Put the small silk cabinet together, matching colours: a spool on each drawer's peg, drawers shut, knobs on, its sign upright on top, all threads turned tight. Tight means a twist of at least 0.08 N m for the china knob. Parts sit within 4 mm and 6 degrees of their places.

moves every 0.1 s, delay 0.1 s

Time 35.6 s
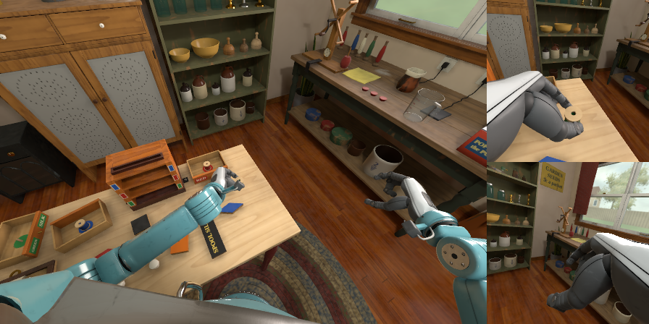C550 R591611320466574557548462579041t515508624i515585625m506543574e588604203 L494634342561572533547500412014t515475624i515438625m507455563e419608260

B489516500
L498500499 B484525500
B478534500
B474541500
B470546500
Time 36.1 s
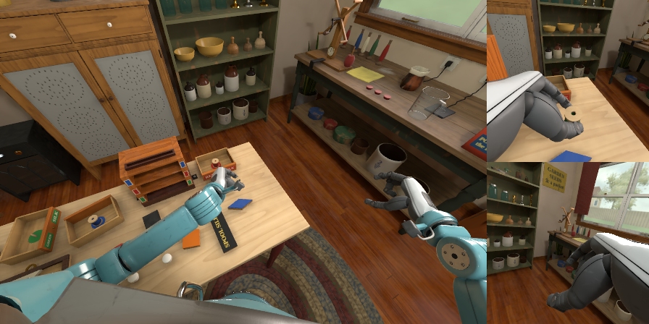C550 R590612320465574557548462579041t515508624i515585625m506543574e585604202 L494634342561572533548500412014t515475624i515438625m507455563e416608259

B467550500
B465553500
B463555500
B463556500
B464555499
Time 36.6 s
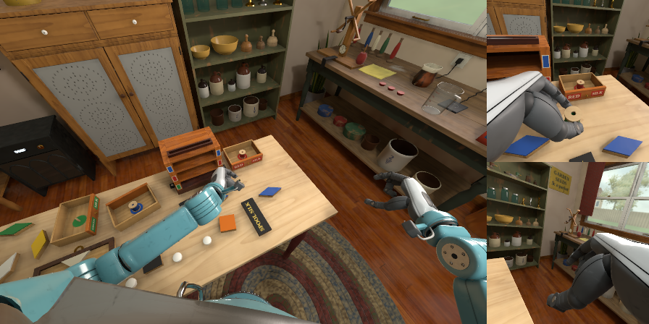C550 R591611320466574557548462579041t515508624i515585625m506543574e585604201 L494634342561572533547500412014t515475624i515438625m507455563e415608259

B466553499
B468549500
B471544500
B475538500
B480531500
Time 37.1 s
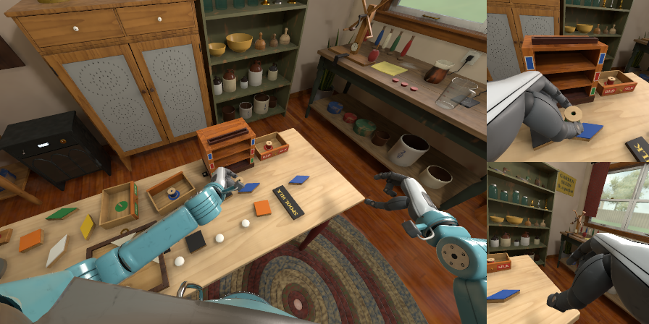C550 R591611320466574557548461579041t515508624i515585625m506543574e587604202 L494634343561572533547500412014t515475624i515438625m507455563e417608260

B485523500
B490514500
B496506500
hold
Lt502489497
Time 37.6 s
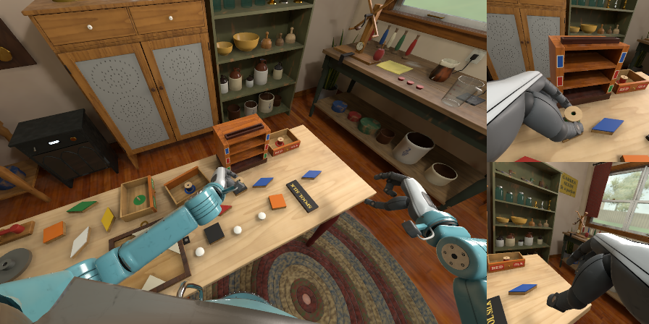C550 R591611320466574558548461579041t515508624i515585625m506543574e589604203 L494634343561572533547500412014t515475624i515438625m507455563e419608261

hold
hold
hold
hold
L488498499500494500500
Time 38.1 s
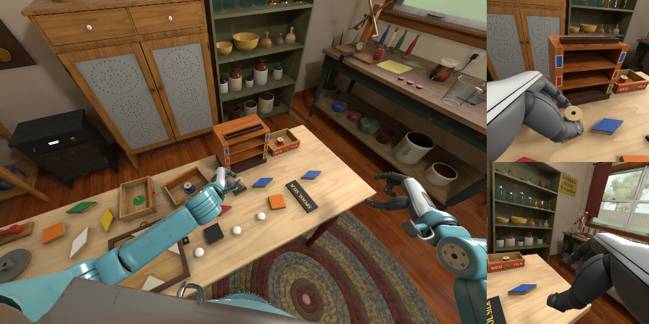C550 R591611320466574557548462579041t515508624i515585625m506543574e588604203 L494634342561572533547500412014t516475624i515438625m507455563e419608260

L474496497500488500500
L460495495500481500500
L450494495500475500500e496503478
L443494495500471500500e497502478
L439494495500469500500e500502480
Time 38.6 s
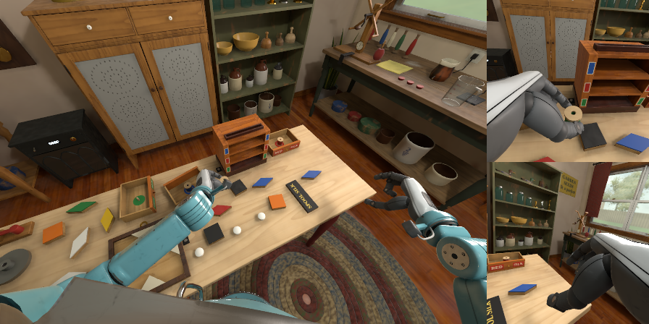C550 R591611320466574557548462579041t515508624i515585625m506543574e588604203 L475631341548572550572500431014t516475624i515438625m507455563e416609250

L437496495500468500500e503503483
L437498495500468501500e504503487
L437500496500468501500e506502491
L437503496500468500500e507502496
L438507496500468500500e507502500
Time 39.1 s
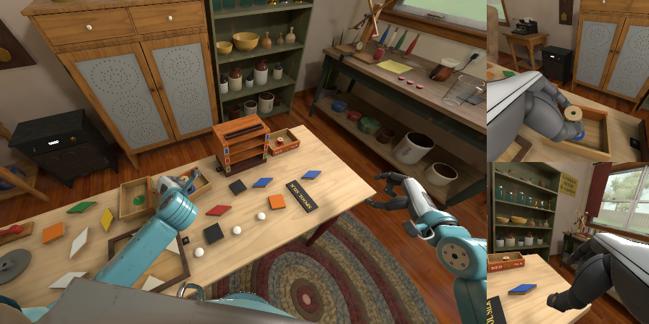C550 R591611320466574557548462579041t515508624i515585625m506543574e588604203 L441630340514572568598500480014t516475624i515438625m507455563e418610244

L438510497500468501500e508502505
L439512498500468501500e508501510
L440515497500469500500e507501514
L446518498500472500500e506500516
L456521498499477500500
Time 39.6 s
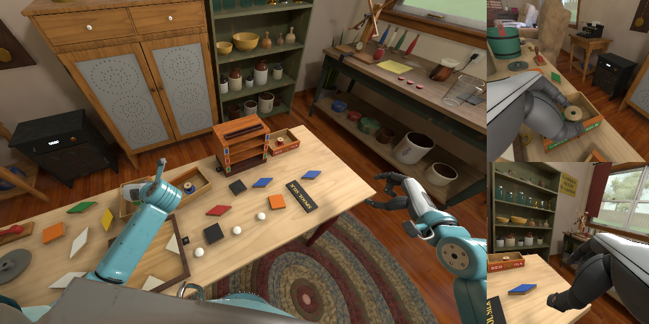C550 R591611320466574557548462579041t515508624i515585625m506543574e588604203 L407636338476572565594500535014t516475624i515438625m507455563e421610249

L473522499500486500500
L489522500500494500500
L498514500
hold
hold
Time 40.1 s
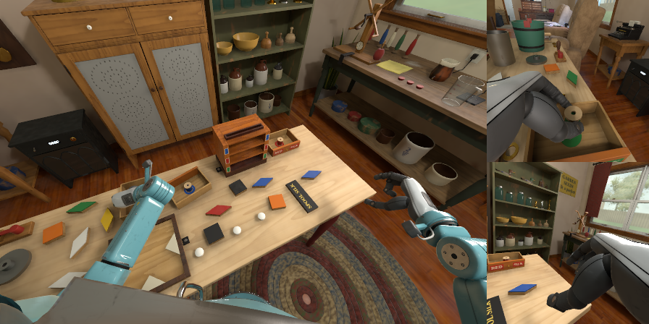C550 R591611320466574557548462579041t515508624i515585625m506543574e588604203 L397646337464572559586500551014t516475624i515438625m507455563e423611251

L500500500t500489498
hold
hold
hold
L501499501
hold
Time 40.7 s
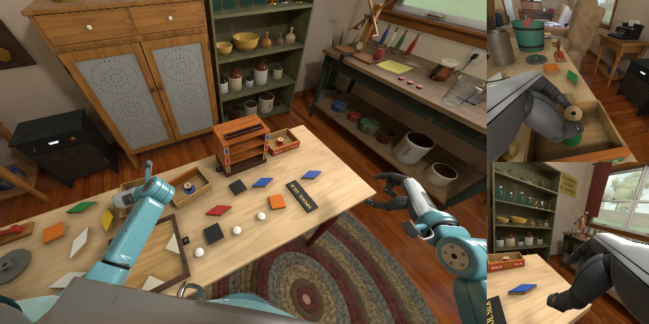C550 R591611320466574557548462579041t515508624i515585625m506543574e588604203 L397646337465572559586500551014t516475624i515438625m507455563e423611252

hold
hold
L500501500
L500504499
L500506499
L500506500
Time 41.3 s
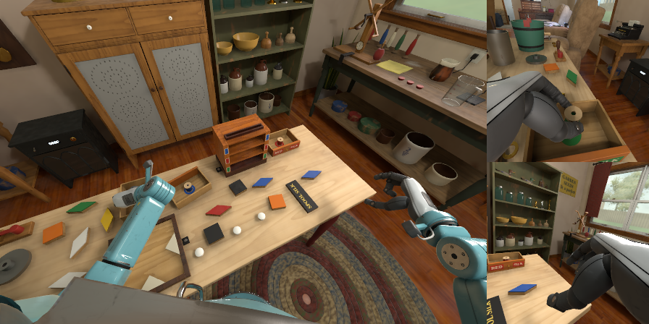C550 R591611320466574557548462579041t515508624i515585625m506543574e588604203 L398647337465572559586500551014t516475624i515438625m507455563e424611251

L500506500
L500506500
L500506499
L500506500
L500506500
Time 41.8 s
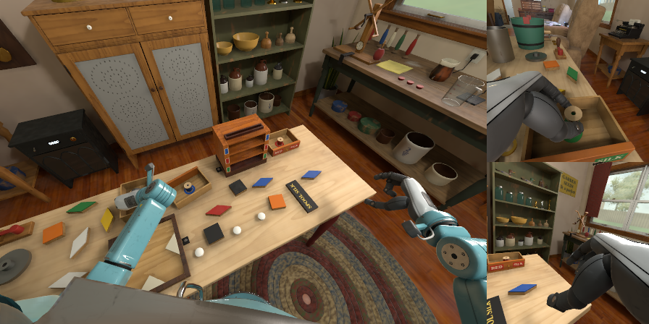C550 R591611320466574557548462579041t515508624i515585625m506543574e588604203 L397650337465572559586500551014t516475624i515438625m507455563e424611251

L500505500
L500505500
L500506500
L500506500
L500505500
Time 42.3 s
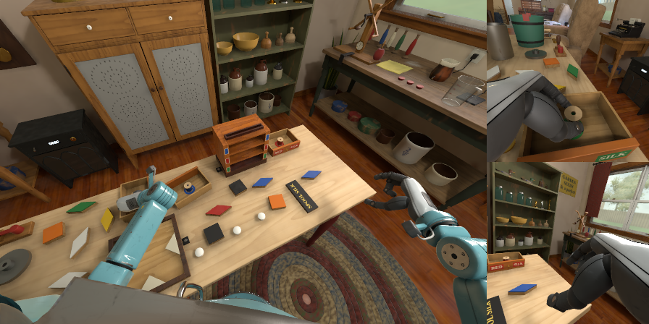C550 R591611320466574557548462579041t515508624i515585625m506543574e588604203 L397653337465572559586500551014t516475624i515438625m507455563e425611252

L500505500
L500504500
hold
hold
Lt500490498
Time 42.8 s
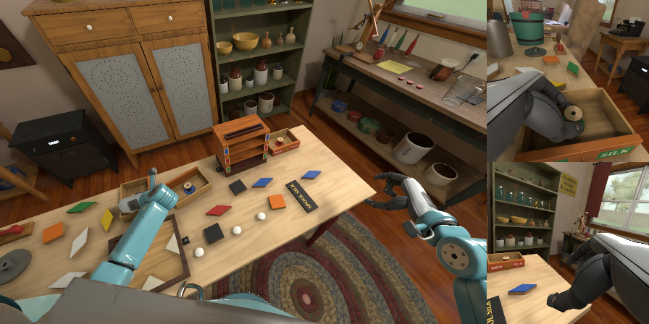C550 R591611320466574557548462579041t515508624i515585625m506543574e588604203 L397655337465572559586500551014t516475624i515438625m507455563e425611252

Lt500495499i501505499
L500499500t500501500i500499500
hold
L500497499t500502500i500499500
L501489498t500502500i500498500
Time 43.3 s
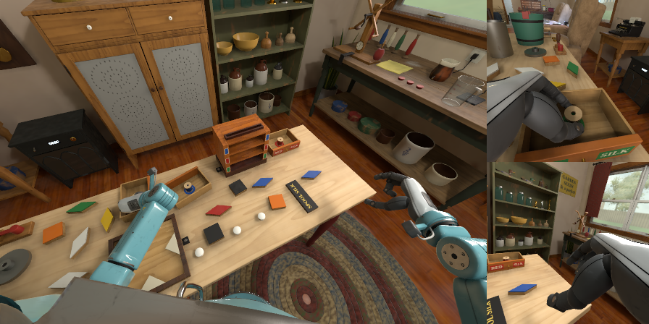C550 R591611320466574557548462579041t515508624i515585625m506543574e588604203 L398654337465572559586500551017t515477624i515436626m507455563e425611252

L502479497t500503500i500497500e494500496
L504470493t500508500i500488500m500500502e493500493
L506466489t500506500m500501506e495500491
L507469488t500503500m499500507
L506477489m499500506
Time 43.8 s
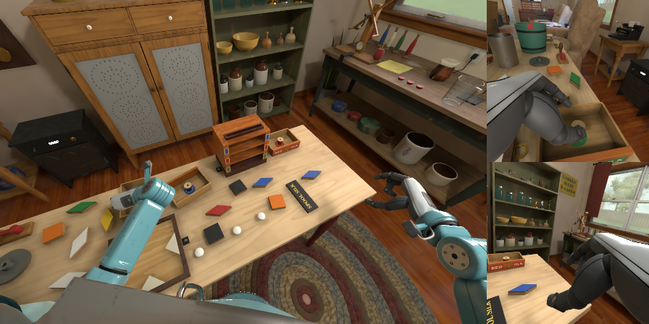C550 R591611320466574557548462579041t515508624i515585625m506543574e588604203 L400639333465572560586500551029t515484624i515424626m507456568e423611248

L504488493t500499500m500500506
hold
hold
Lm500500501
L501500500499501501500t500497500i500503500
L507500500496504502500t500498500e504501500
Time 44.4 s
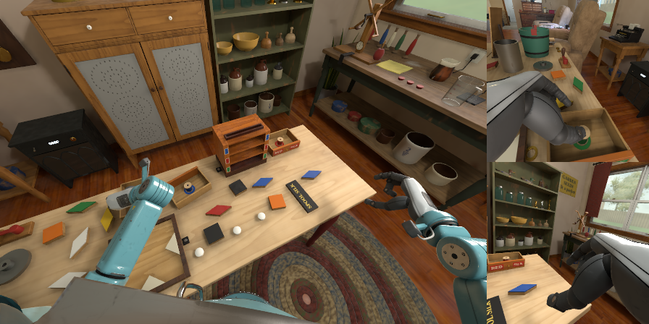C550 R591611320466574557548462579041t515508624i515585625m506543574e588604203 L401636331465572559586500551028t515483624i515424626m507456574e423611247

L514500500491508503500t500494499i500506499m500500499e505501501
L524500500485513505500t500497500i500503500m500500501e508501502
L530500501481517507500t500497500i500504500m499500500e507501505
L534501504478520508500t500500501i500500501m500500501
L533502507477521508500t500498500i500503500
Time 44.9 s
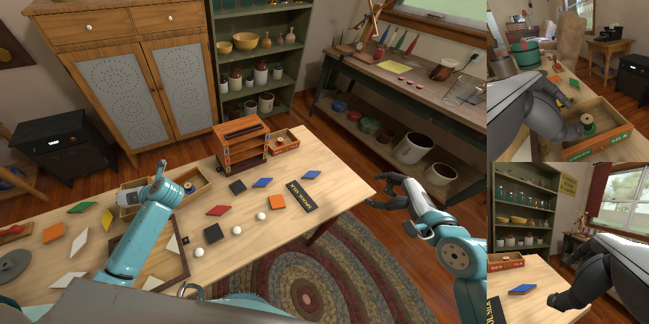C550 R591611320466574557548462579041t515508624i515585625m506543574e588604203 L412637331469582548594518529020t515478624i515430625m506456574e426611249

L532502511477521508500t499500500i500499500
L531502513476521508500t499500500
L530502517476522509500t500501500
L528502521476522508500
L526502525476521508500e507491533
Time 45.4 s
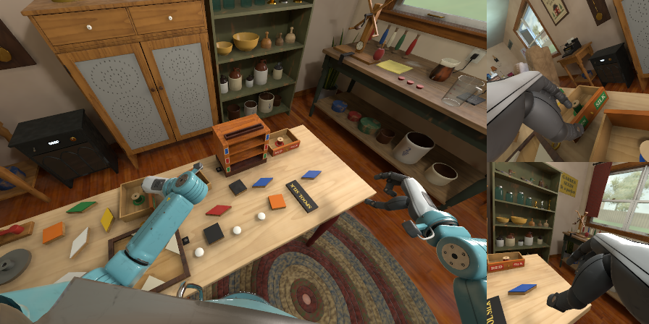C550 R591611320466574557548462579041t515508624i515585625m506543574e588604203 L429638337468593521591536480020t515478624i515429626m507456574e429610261

L524502529477521508500
L522502533477521508500e508485539
L520503536477521508500e510482540
L516502537478520507500
L514502535480518506500
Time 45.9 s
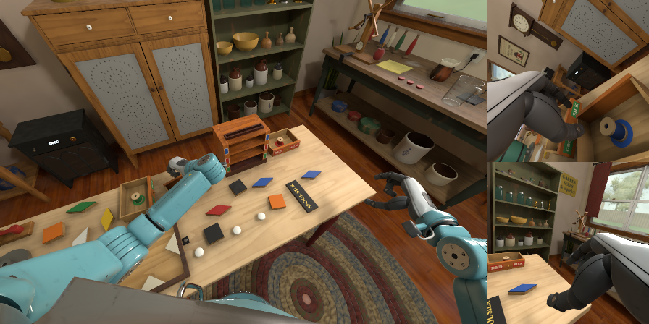C550 R591611320466574557548462579041t515508624i515585625m506543574e588604203 L440640353457590495569530434021t515478624i515429626m507456575e435601282

L512502528485514504500
L508501520490510503500
L504501510495506501500
hold
L500500500
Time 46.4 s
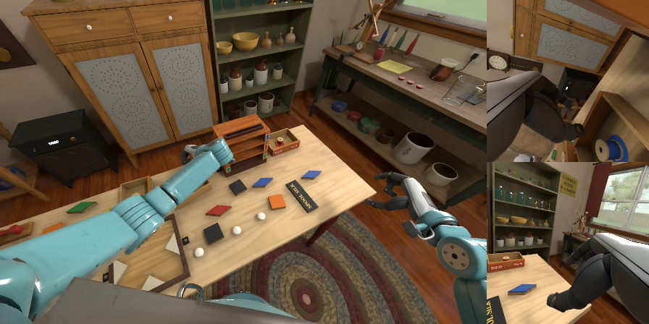C550 R591611320466574557548462579041t515508624i515585625m506543574e588604203 L444640363449585485553518417021t515478624i515429626m507456575e440596289

hold
L500501500t500497500i500504500
L497506499t500495500i500506500
L493511497500500501500t500495500i500506500
L490516496t500496500i500506500
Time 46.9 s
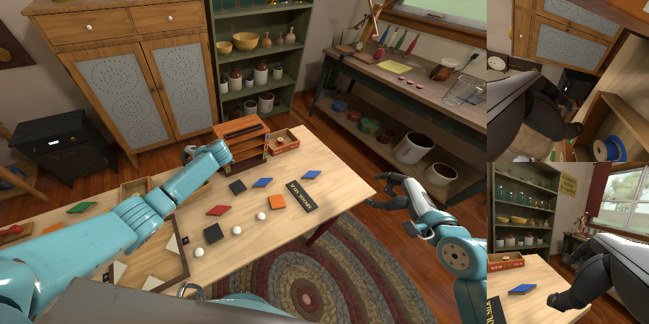C550 R591611320466574557548462579041t515508624i515585625m506543574e588604203 L443642363449585486553518417014t515474624i516434626m507456575e440596289

L489519496t500496500i500506500
L490518497t500496500i500506500
L492514498t500496500i501506500
L494511498t500496500i501506500
L495509498t500496500i500502499
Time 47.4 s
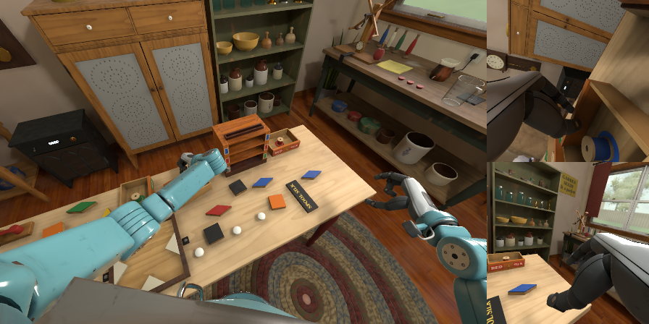C550 R591611320466574557548462579041t515508624i515585625m506543574e588604203 L438650361449585486553518417005t515468624i516442626m507456575e438598286

L497505499t500496500
Lt500495500
Lt500495498i501507498m500500499
L500500500t501490496i502514496m500500497
Lt501486494i503519493
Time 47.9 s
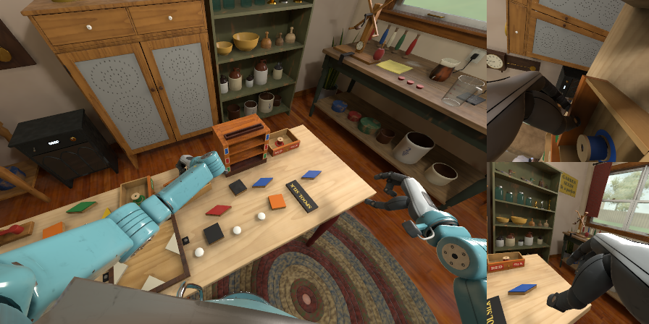C550 R591611320466574557548462579041t515508624i515585625m506543574e588604203 L437652361449585486553518417000t515465624i516444625m507456573e438598286

Lt501485495i503517494m500500497
Li503515494m500500497
Lm500500497
L500498500m500500497
L500488500
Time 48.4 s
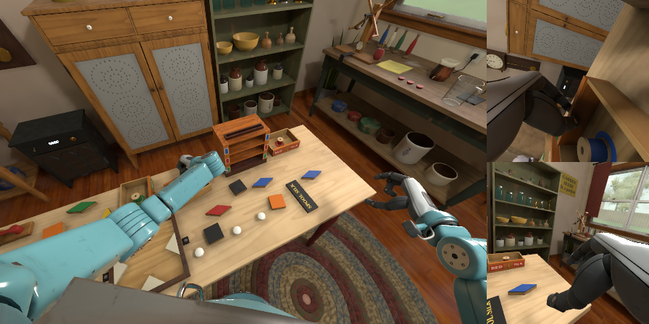C550 R591611320466574557548462579041t515508624i515585625m506543574e588604203 L437651361449585486553518417000t516465624i517446625m507456569e438598286

L500476500501501500500m500500497
L502466501503507502500
L504463501506513504500t501483494m500500497
L506472500509520506500e469504487
L507484501511525507500t502483494m500499497
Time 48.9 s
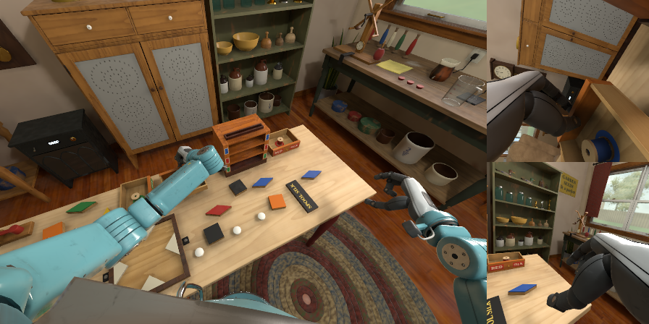C550 R591611320465574557548462579041t515508624i515585625m506543574e588604203 L439636362444583503537528411000t516466624i518446625m507456565e428600282

L508491501512527507500
L508492501512528507500
L507492502511528507500
L505492503510529507500
L504493503508529507500e460483492
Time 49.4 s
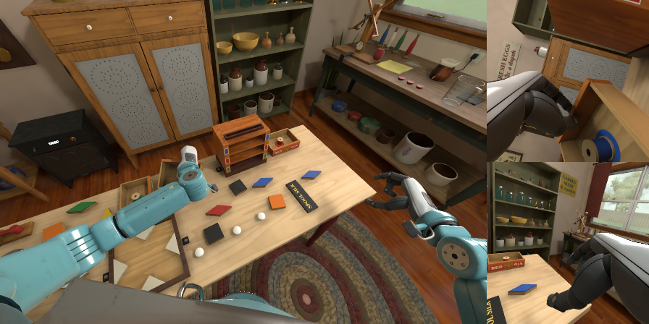C550 R591611320465574557548462579041t515508624i515585625m506543574e588604203 L443631365447570548485548414000t516466624i518446625m507455563e408598274

L503494504507529508500e461479495
L501494506505530508500
L500495506503530508500
L499495507501530509500
L499496507499530509500
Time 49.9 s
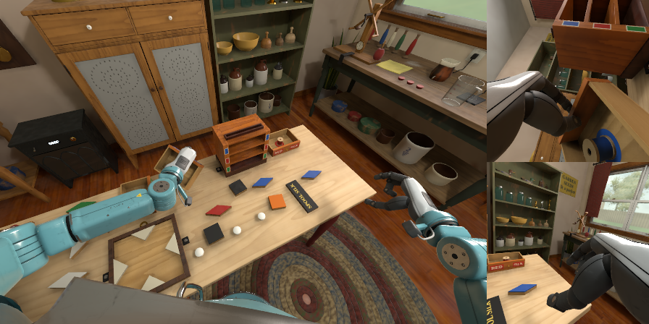C550 R591611320466574557548462579041t515508624i515585625m506543574e588604203 L445628368472558576437548440000t517466624i518446625m507455563e390586272

L499497505498530509500
L500499501496529508500
L501501496494529508500
L503504492492529508500
L505509485489529508500
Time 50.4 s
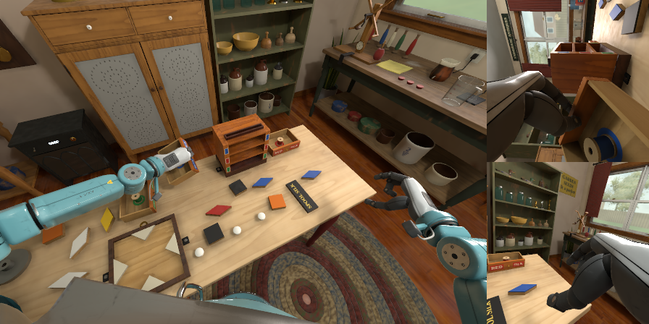C550 R591611320466574557548462579041t515508624i515585625m506543574e588604203 L446628368505563577408533479000t517466624i518446625m507455563e384579271

L508511480487528508500
L510511476486527508500
L511514474486526508500e507497515
L510520477487523507500
L509525481489519505500
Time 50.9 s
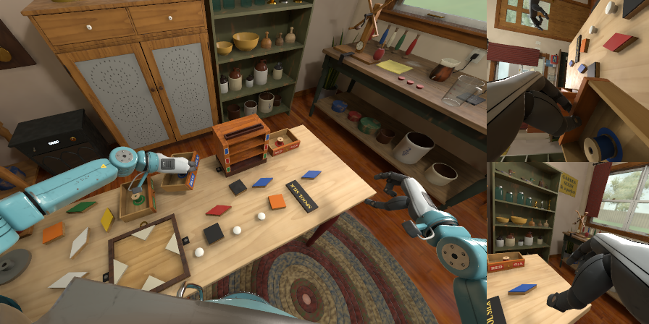C550 R591611320466574557548462579041t515508624i515585625m506543574e588604203 L452637355526581552404519519000t517466624i518446625m507455563e386578277

L506526489493511503500
L502523495
L500514499
hold
hold
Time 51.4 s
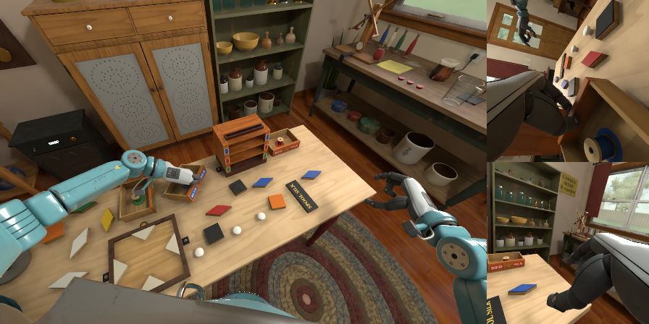C550 R591611320466574557548462579041t515508624i515585625m506543574e588604203 L453646352529585545405518527000t517466624i518446625m507455563e392582280

hold
L501502500501499505500
L502505500502498510500
L503507500503497513500
L502508501503497513500
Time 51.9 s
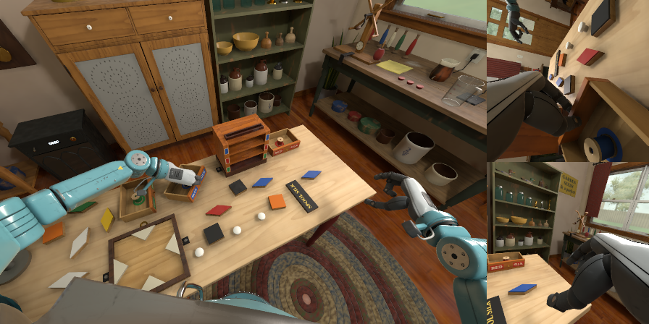C550 R591611320466574557548462579041t515508624i515585625m506543574e588604203 L454648352518586547403506525000t517466624i518446625m507455563e391580281

L502507501503497509500
L501506500502498505500
L500505499
L500504500
hold
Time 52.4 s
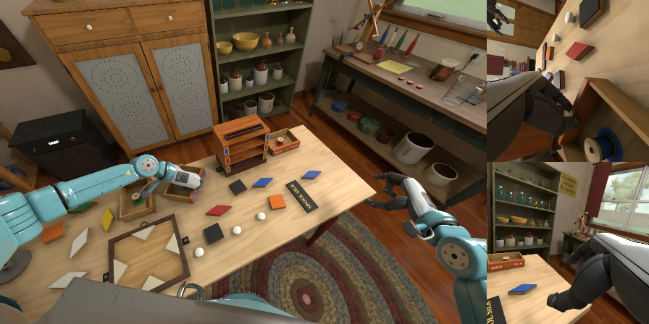C550 R591611320466574557548462579041t515508624i515585625m506543574e588604203 L454651352509586550402497522000t517466624i518446625m507455563e391579282

hold
hold
Lt501491497i500507497
Lt501500500i500501500
L500499499t500501500i500499500
L500497498t500501500i501498500
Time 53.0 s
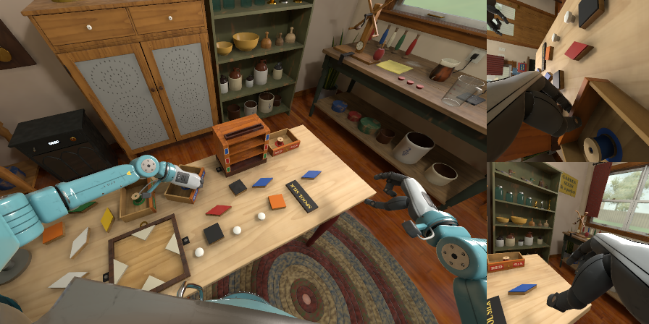C550 R591611320466574557548462579041t515508624i515585625m506543574e588604203 L454651352509586550402497522003t517468625i517445625m507455563e391579282

L499488494t500502500i500498500
L498478491t500502500i500497500
L498473488t499508500i499490500m500501504
L498474489t499508500i499487500m500501507
L499484493t499506500i498490501
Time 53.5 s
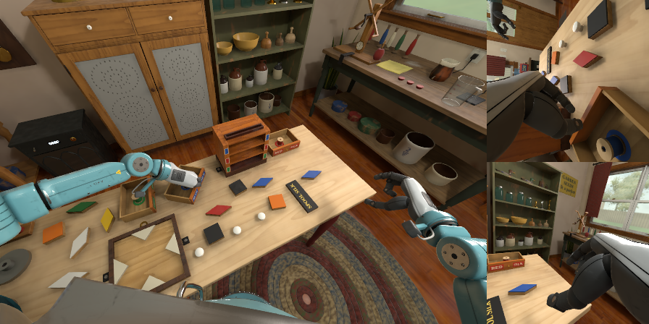C550 R591611320466574557548462579041t515508624i515585625m506543574e588604203 L453641347508586550402497522014t516474625i517436625m507456566e384573280

L500494497m500500506
Li499498500m500500505
Lm500500502
L500500500500501501500m499500502
L500499500500505503500t500506500i500494500
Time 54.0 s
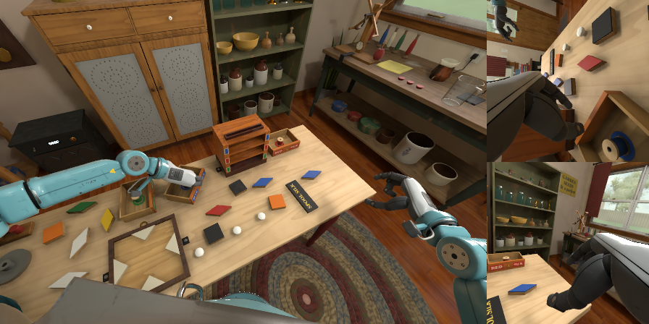C550 R591611320466574557548462579041t515508624i515585625m506543574e588604203 L453639347508586550403496522019t516477625i515430625m507456573e383572279

L500498500500510507500m500500502
L500497500500516511500m500500501
L501495500500520514500
L501494500500523516500
L501494499500525518500
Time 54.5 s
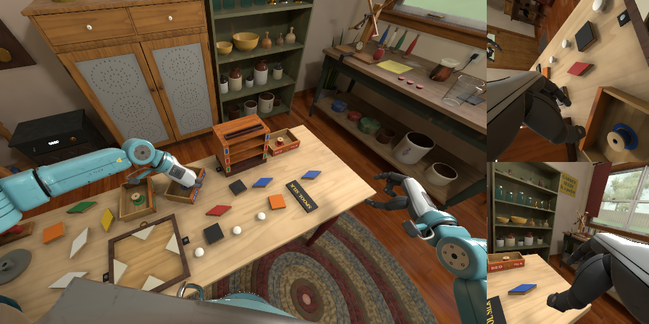C550 R591611320466574557548462579041t515508624i515585625m506543574e588604203 L453638346506587548416478550027t516482625i515424625m506456574e388570286

L501495499499525518500
L501495500499525518500
L502495499500525518500
L501495499500525518500
L501496499500525518500
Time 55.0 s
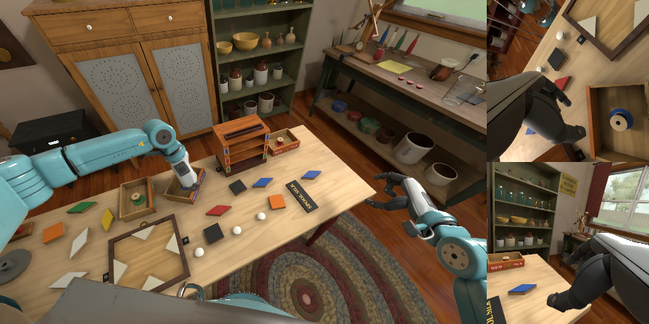C550 R591611320466574557548462579041t515508624i515585625m506543574e588604203 L453635346499588547459457580027t516482625i515424625m506456574e397567297

L502497499500525518500
L502498498500525518500
L501498498500525518500
L501499498500525518500
L501501499500525518500
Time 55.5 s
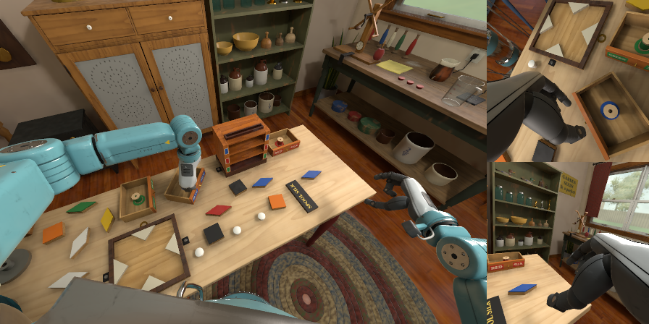C550 R591611320466574557548462579041t515508624i515585625m506543574e588604203 L454634345493587550514452586027t516482625i515424625m506456574e408565304

L501502499500525518500
L501503499500525518500
L501504498500525518500
L501505498500525518500
L501506498500525518500
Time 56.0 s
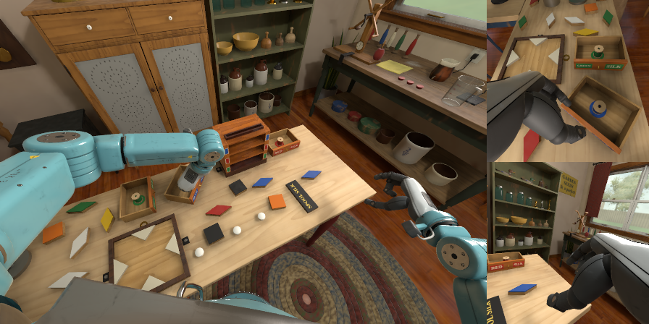C550 R591611320466574557548462579041t515508624i515585625m506543574e588604203 L454635344489583554565465567027t516482625i515424625m506456574e418565308

L501506498500525518500
L501506498500525518500e517497506
L501507498500526518500e519491508
L501507498500525518500e519493506
L500507498500525518500
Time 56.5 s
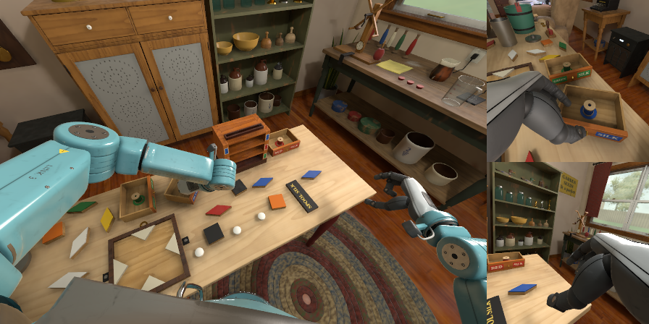C550 R591611320466574557548462579041t515508624i515585625m506543574e588604203 L454639344488579560596492529027t516482625i515424625m506456574e427563311

L500507498500523516500
L500506498500520514500
L500504499500515511500
L500503499500511508500
L500502500500506504500
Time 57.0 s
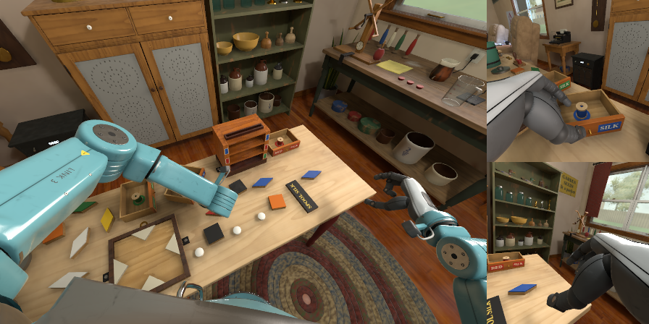C550 R591611320466574557548462579041t515508624i515585625m506543574e588604203 L454641343490577563599516496027t516482625i515424625m506456574e432564312

hold
hold
hold
L500505504t500493500i500505500
L500510508
L499515511499500500500i500505500
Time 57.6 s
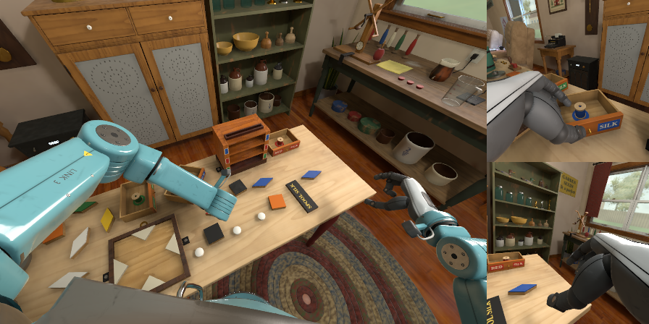C550 R591611320466574557548462579041t515508624i515585625m506543574e588604203 L454643344491577563598517494023t516479625i515426626m506456574e433565311

L498517513t500495500i500505500
L498515512t499496500i499505500
L499512510t499496500i499505500
L499510508t500495500i500506500
L499508506t500495500i500506500
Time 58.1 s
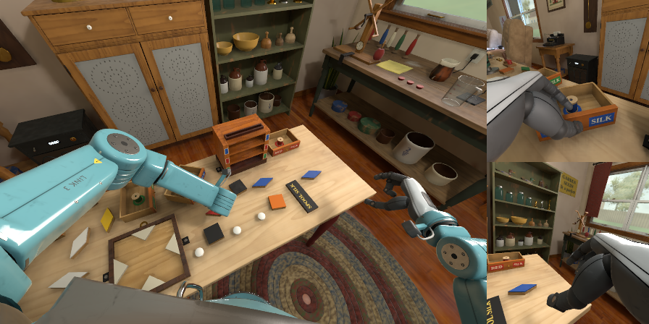C550 R591611320466574557548462579041t515508624i515585625m506543574e588604203 L454650350491577563598517494012t515472625i515434626m506456574e436569310

L500504503t500495500i501506500
Lt500495500i501506500
Lt500495500i501506500
L500500500t500495500i501506500
Lt500495500i500501500
